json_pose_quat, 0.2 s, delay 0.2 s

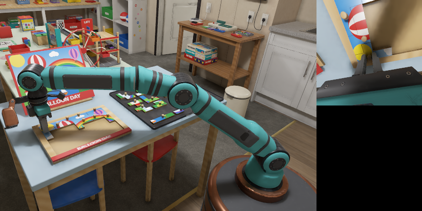R 254 1014 814, 0 0 -100, -92 -39 0, 18. Camera -649 838 1422, 82 -28 -50, -29 -96 6
{"arm": {"position": [0.254, 1.014, 0.814], "rotation": [0.002, 0.833, -0.554, 0.001], "gripper": 0.018}}

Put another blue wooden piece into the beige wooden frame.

{"arm": {"position": [0.254, 1.004, 0.849], "rotation": [-0.001, 0.828, -0.561, 0.003]}}
